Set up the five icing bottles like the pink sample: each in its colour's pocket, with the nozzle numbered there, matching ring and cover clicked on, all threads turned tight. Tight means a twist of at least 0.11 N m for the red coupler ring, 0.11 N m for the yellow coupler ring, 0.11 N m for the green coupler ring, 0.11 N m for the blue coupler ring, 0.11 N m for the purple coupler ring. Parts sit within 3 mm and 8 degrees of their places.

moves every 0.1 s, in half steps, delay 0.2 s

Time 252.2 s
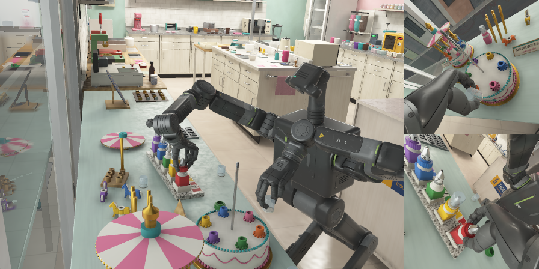C521 R491656575500600500564500577032t515521624i524568625m506569625r490540564l478540558e505598623 L558643494500600500578500563026t516473624i524433625m507432625r490457556l478459551e646599468

Rt501512498i499493498m500494498r500500497l501500498
Rr500500497l500500498
Rt501514497i499492498m499493498r500500497l500500498
Rl500500498
hold
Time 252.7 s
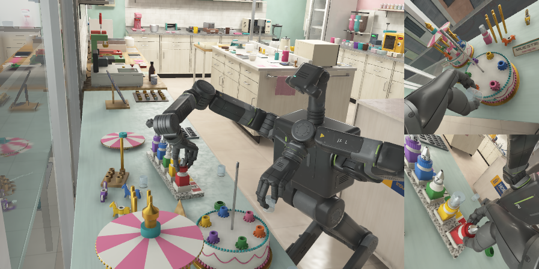C521 R491656575500600500564500577032t515521624i524567625m507569625r490540560l479540554e505598623 L559643494500600500578500563026t515473624i524433625m507432625r490457556l478459551e646599468

R501500502500530500500m500493498r500501498l500501498e499500506
R501500502500574500500
R500500503500610500500
R500500503499622498500r499501499l500501499e481532578
R500500503499624498500t502515497i499491498m500492498e482538595 L500498503
R501500504499622498500t502517496i498490497m500491497r500502499e489542610
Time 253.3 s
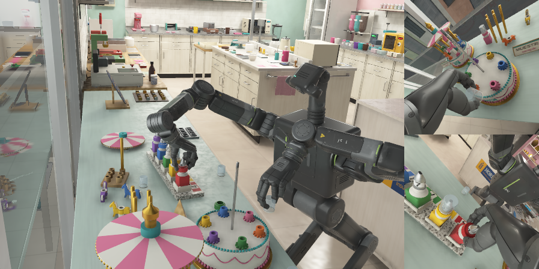C521 R491656575500600500589500545031t515521624i524567625m506569625r490541557l478541552e504600627 L559643494500600500578500563026t515473624i524433625m507432625r490457556l478459551e646599468

R498500504500622500500t503519496i498489497m500490497
R500500503500624500500
R500498503500624500500
R501500504498624501500
R500500503498618501500e540488589
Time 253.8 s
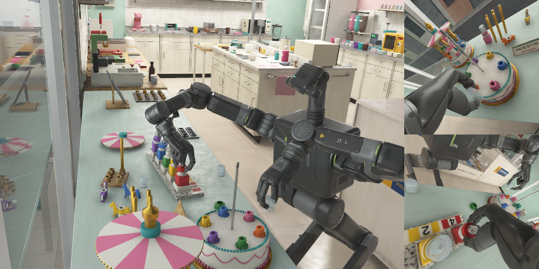C521 R491657575500600501583500445031t515522624i524567625m506568625r490543556l478542551e503607653 L559643494500600500578500563026t515473624i524433625m507432625r490457556l478459551e646599468

R500500503498608501500
R501500502500598500500 Lt502482495
R501500502501590502500e531462529
R503500503501582502500e525462511
R503500503501580502500e513478503
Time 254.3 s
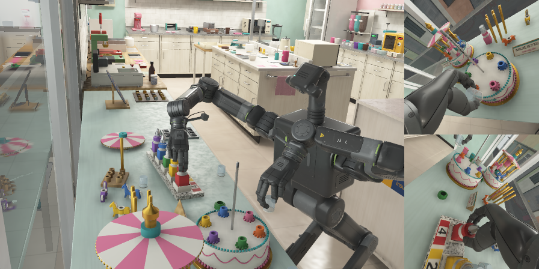C521 R491657575501600500501500400031t516522624i524567625m506568625r490543556l478542551e512604672 L559643494500600500578500563026t515473624i524433625m507432625r490457556l478459551e646599468

R504500502500584500500e499494493
R501500502500586500500e488502482
R501502502500590500500e477506462
R501502502502604499500e468500436
R503502500502616499500
